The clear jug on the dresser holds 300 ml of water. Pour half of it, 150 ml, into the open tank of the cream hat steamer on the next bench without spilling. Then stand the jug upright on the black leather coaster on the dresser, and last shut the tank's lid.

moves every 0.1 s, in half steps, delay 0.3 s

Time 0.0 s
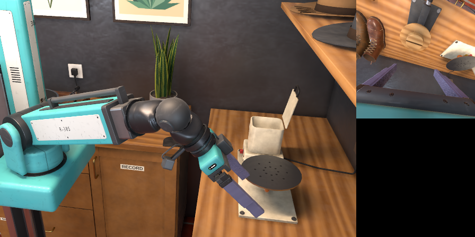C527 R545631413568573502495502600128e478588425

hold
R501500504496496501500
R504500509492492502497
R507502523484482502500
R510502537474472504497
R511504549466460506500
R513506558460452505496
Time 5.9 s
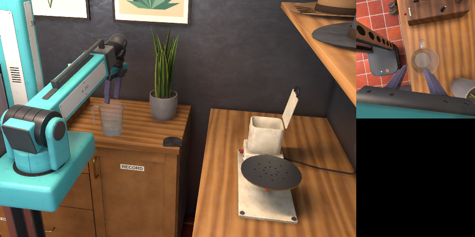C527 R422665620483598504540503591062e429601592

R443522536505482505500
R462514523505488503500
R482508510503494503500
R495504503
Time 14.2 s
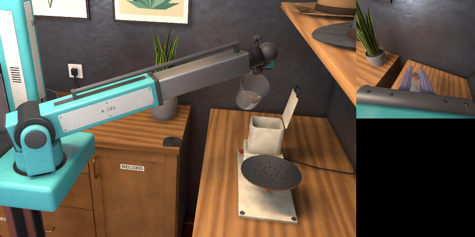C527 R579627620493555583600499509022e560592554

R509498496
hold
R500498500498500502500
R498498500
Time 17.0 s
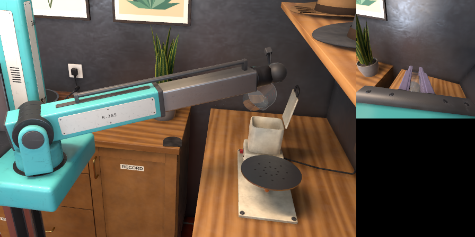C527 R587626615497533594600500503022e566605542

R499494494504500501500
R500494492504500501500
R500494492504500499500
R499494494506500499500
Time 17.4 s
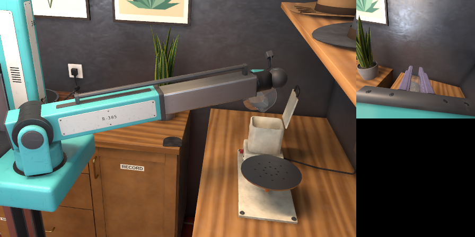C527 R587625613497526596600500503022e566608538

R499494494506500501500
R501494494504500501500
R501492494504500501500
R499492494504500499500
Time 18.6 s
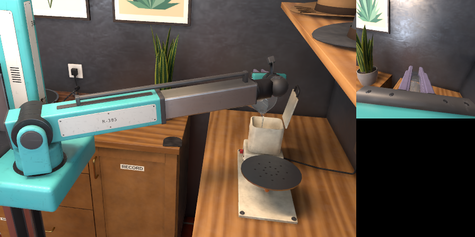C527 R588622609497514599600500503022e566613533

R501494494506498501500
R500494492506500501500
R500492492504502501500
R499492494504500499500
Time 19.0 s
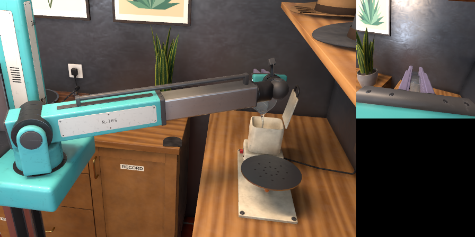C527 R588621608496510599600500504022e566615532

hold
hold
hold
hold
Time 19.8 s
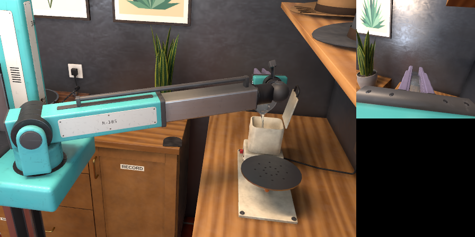C527 R588620607496507600600500504022e566617530

hold
hold
hold
hold
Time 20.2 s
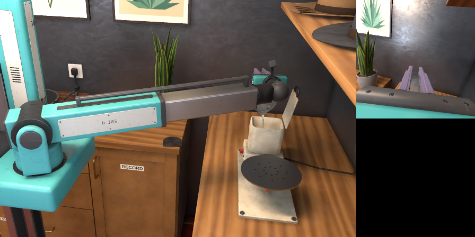C527 R588620607496507600600500504022e566617530

hold
hold
hold
R500500502498500500500
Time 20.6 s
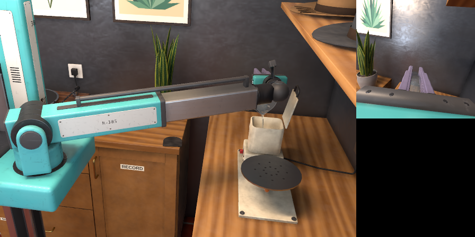C527 R588620607496507600600500504022e566617530

R500504508494500499500
R498510517485500499500
R498518525477500499500
R498522529471500500500
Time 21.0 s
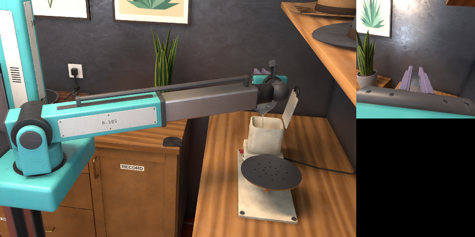C527 R588620607496508600600500504022e566616530

R499522533469500499500
R497522533467500497500
R498522529465500498500
R490516527465504500500
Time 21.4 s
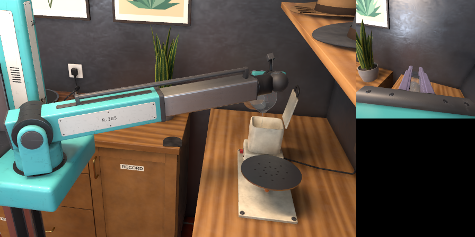C527 R587624612496525597600501504022e566610536

R478510530465508500500
R464506531465510498500
R459508528465512500500
R459512526464512502500
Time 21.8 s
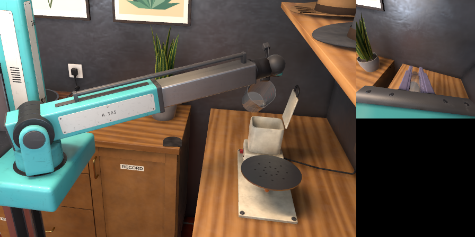C527 R586629619498549587600501502022e566600547

R458518522464512502500
R457520518464512502500
R452524515464512502500
R450530514464514504500
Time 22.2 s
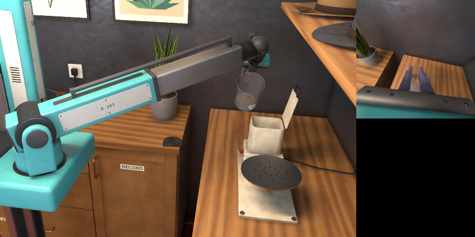C527 R578631625504570571600501494022e554589562

R447536512464514506500
R445540509466514506500
R440542506467516508500
R441542503473516506500
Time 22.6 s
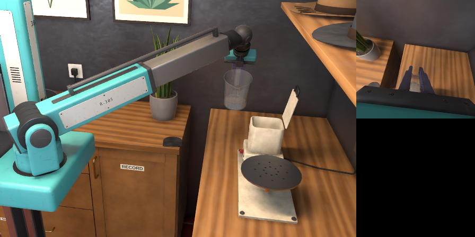C527 R567638628508586551599500484022e543583577

R447540502479512505500
R459534499485510506500
R473522500491506504500
R488510501
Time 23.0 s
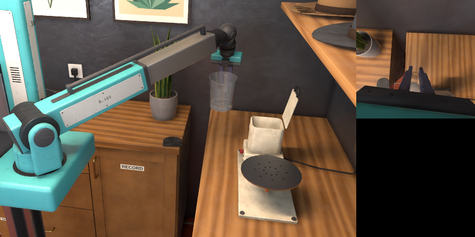C527 R556647629509595531596499473022e531585592

R494502499498502500500
R498498498496502501500
hold
hold
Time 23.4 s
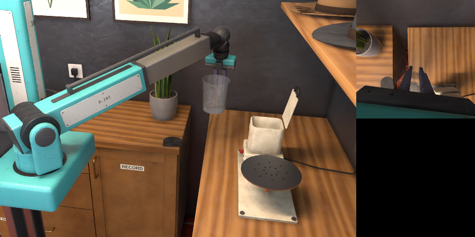C527 R551651630508596526595500469022e526589596

R494504499
R485512499498502500500
R471524500498508500500
R459536501498512500500
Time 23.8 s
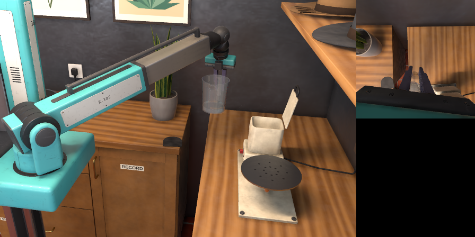C527 R550651630509597525595500468022e526589596

R443552501498516500500
R432564499498518502500
R424568499498520502500
R422570499496520501500
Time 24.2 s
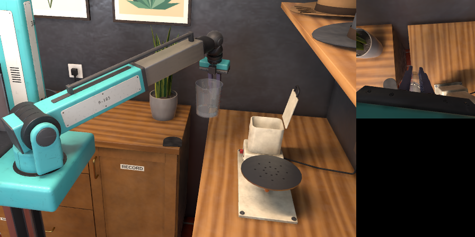C527 R544658630510596524593500462022e520593597

R422570501496520501500
R427566502498518502500
R440556499498516502500
R451544499497512503500
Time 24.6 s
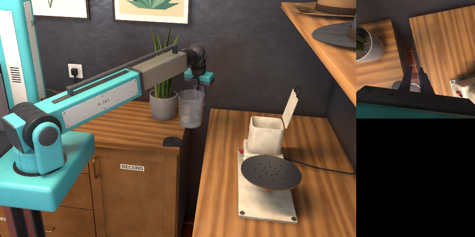C527 R528673630514597522586499449022e503606596

R467528499498508500500
R480518501498506500500
R489508498
R496500499
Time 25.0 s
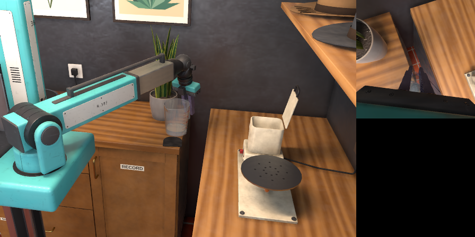C527 R516684631516597521580500440022e490617597

hold
hold
R500504500
R500512500
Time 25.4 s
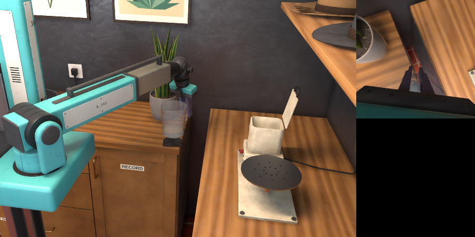C527 R514686631516597520579500438022e486620597

R500524500498500502500
R500534500
R500534500
R500528500
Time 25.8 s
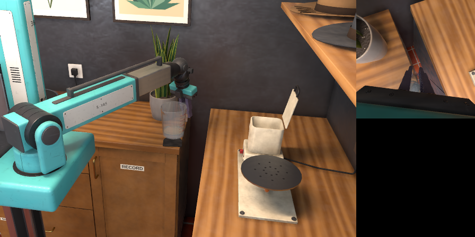C527 R514688631516597520579500438022e487621597

R500520498
R500514498500500500540
R500506498
hold
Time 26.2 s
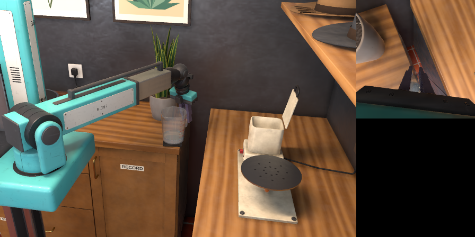C527 R514695631516597520579500438022e487627597

hold
hold
hold
hold
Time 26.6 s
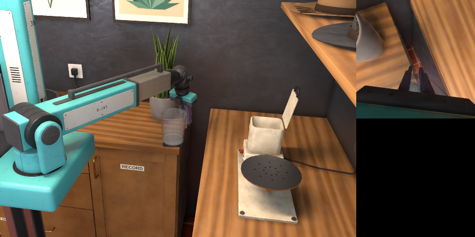C527 R514696631516597520579500438034e487628597

hold
hold
hold
hold
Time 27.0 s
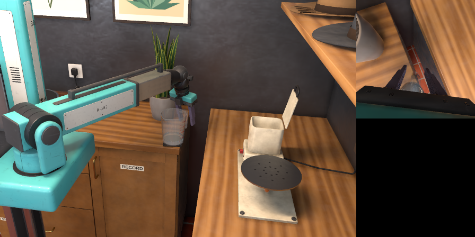C527 R514696631516597520579500438062e487628597

hold
R502500500
hold
hold
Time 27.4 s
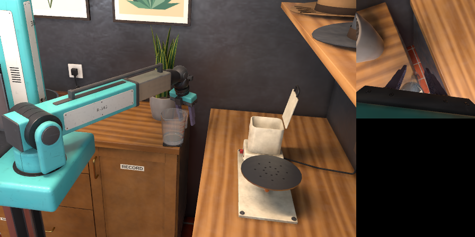C527 R514696631516597520579500438062e487628597

hold
R498490498
R497474495
R491450490
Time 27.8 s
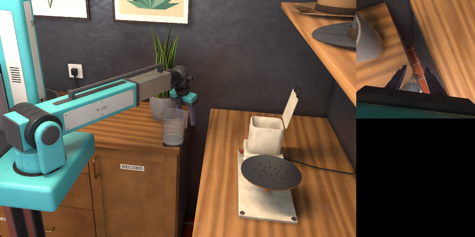C527 R514696631516597520579500438062e487628597

R488428484
R487406480
R488396476
R500392471497498497500
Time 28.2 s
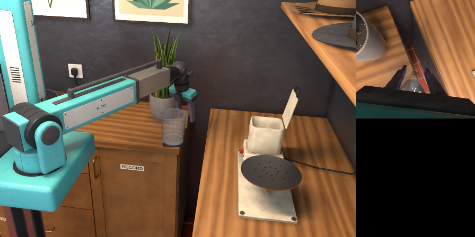C527 R513689629516597520579500438062e486624596

R513392468494494491500
R533396466490490484500
R553402461487486480500
R568412458485486481500
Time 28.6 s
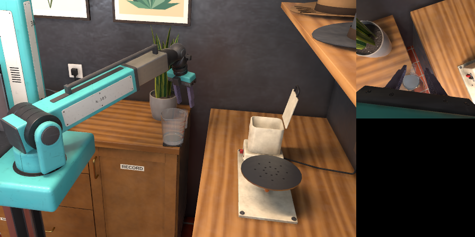C527 R512667624518596520579498439062e484606592

R578422457485488481493
R588434455488490482500
R594440452488490484486
R596448451488490484500
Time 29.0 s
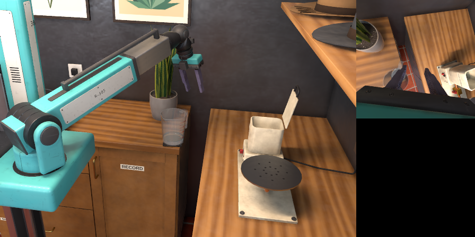C527 R523647615529595513583482448062e486589589

R597452449488490484494
R599458447489492486500
R600462446489492486493
R600464444487490487500
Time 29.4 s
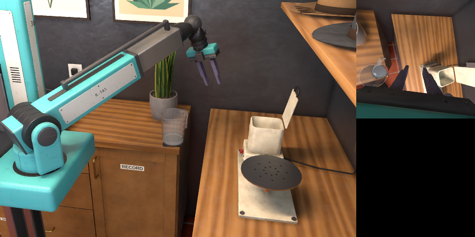C527 R543635605539592508584468456042e497579584

R598464443487490487497
R597464441487492487500
R597468439486492485500
R596470437486492485500
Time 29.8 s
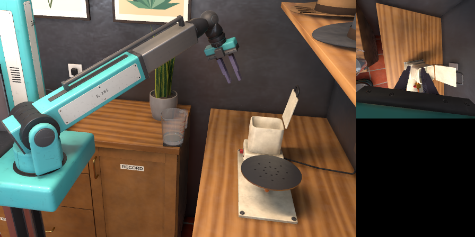C527 R564627594546589503584457466032e511573578

R596470435487492487500
R598470436485492487500
R597474439485492487500
R588478447487492489500
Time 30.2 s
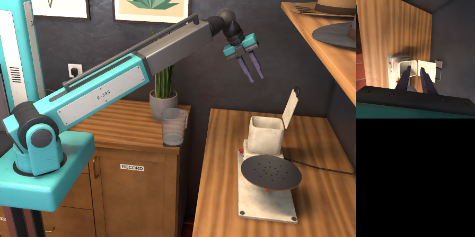C527 R584620581555584497581446476032e524570571

R576482454490494490500
R554488467492496494500
R532492480495498495500
R515496493
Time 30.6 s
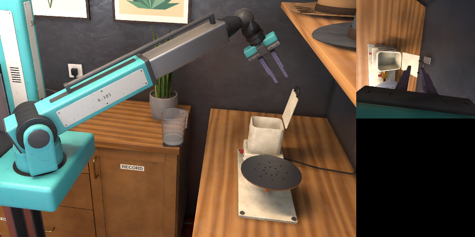C527 R604614569561579493578438486032e539568563

hold
hold
hold
R506504499
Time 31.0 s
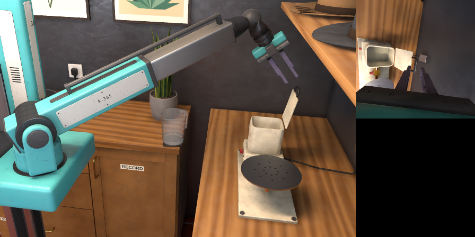C527 R610613565563577491576436489032e544567560

R514512499
R528522496
R536530494500498500500
R536534494
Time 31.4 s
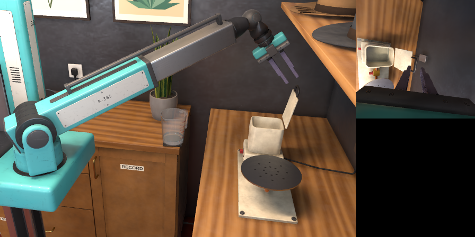C527 R611614565564577491576436489032e545568560

R528532498
R518524500
R512516499
R508508498
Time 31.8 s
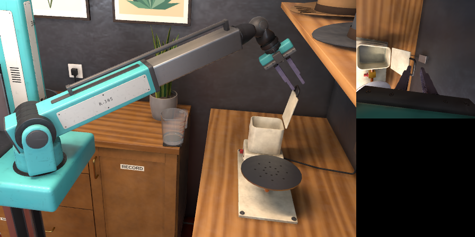C527 R618620564564577492576436490032e551573559

hold
hold
R500500500500500500495
hold
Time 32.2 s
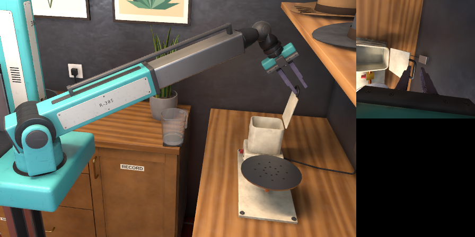C527 R620623563564577492576436490032e554576559

R500500500
R500498498500500500495
hold
R500500500500500500495
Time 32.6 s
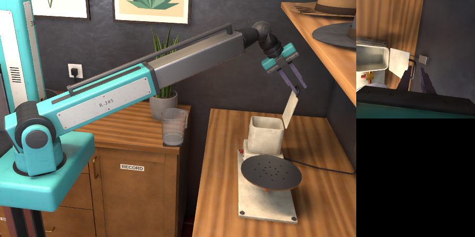C527 R620623563564577492576436490027e554576559

hold
R500500502500500500495
hold
R504496499500500498496
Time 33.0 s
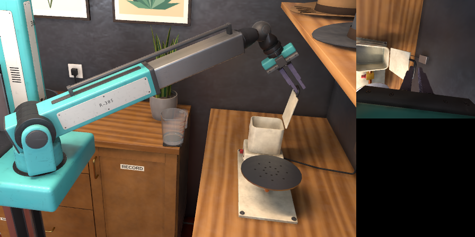C527 R620623563564577492576436490018e554576559

hold
R506496501500500498497
hold
R508494500500498498497
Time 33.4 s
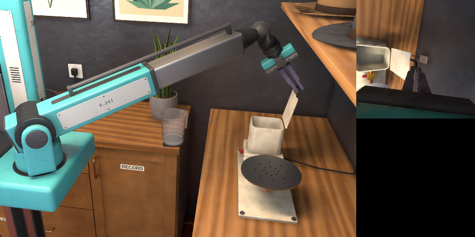C527 R619624563563577491576436490011e553576559

hold
hold
R504492499
R496492501499498494500
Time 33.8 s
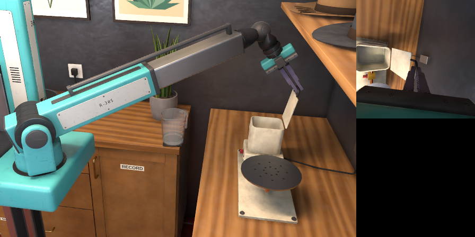C527 R619624563563577491577437489008e553577559

R480490503498498492500
R456490506498498492500
R436494508498498490500
R420502510497498488500
